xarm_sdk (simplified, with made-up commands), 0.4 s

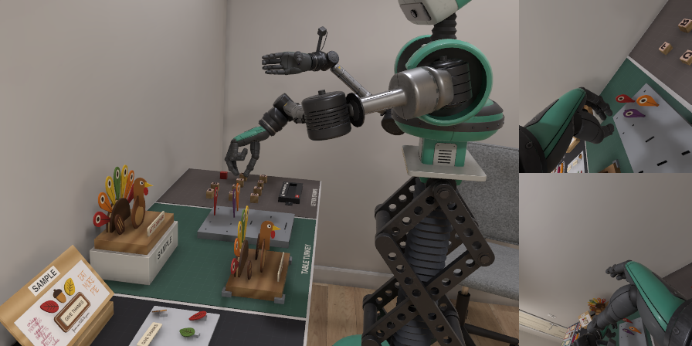R 471 -200 457, 16 99 -1, 99 -16 -5, 96, tips 15 -12 123, 21 106 124, 4 106 125, -13 107 122, -28 104 102. L 516 109 166, 2 35 -94, -100 -4 -4, 13, tips 15 -33 124, 24 -61 125, 6 -61 125, -10 -40 66, -21 -39 60. Base. Camera 202 1407 589, 19 -93 -30, -98 -21 5
right.set_servo_cartesian([470.7, -199.9, 457.4, -104.8, -87.1, 5.6])
right.set_gripper_position(850)
right.move_thumb(14.9, -12.0, 123.1)
right.move_index(21.1, 105.7, 124.2)
right.move_middle(3.9, 106.3, 125.3)
right.move_ring(-12.5, 106.7, 121.6)
right.move_little(-28.1, 104.4, 102.2)
left.set_servo_cartesian([515.5, 109.2, 165.5, -177.6, 20.1, -86.9])
left.set_gripper_position(119)
left.move_thumb(14.6, -32.6, 124.4)
left.move_index(24.0, -61.0, 125.5)
left.move_middle(6.0, -61.0, 125.5)
left.move_ring(-9.6, -40.3, 65.9)
left.move_little(-21.3, -38.9, 59.7)
base.move(0.0, 0.0, 0.0)

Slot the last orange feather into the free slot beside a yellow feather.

right.set_servo_cartesian([470.7, -199.9, 457.6, -104.5, -87.1, 5.4])
left.set_servo_cartesian([536.3, 54.0, 148.3, -177.1, 11.6, -86.7])
left.move_thumb(14.6, -32.7, 124.4)
left.move_index(24.0, -61.1, 125.5)
left.move_ring(-9.6, -40.1, 65.7)
left.move_little(-21.0, -38.8, 59.4)
base.move(-0.1, 0.0, 0.0)
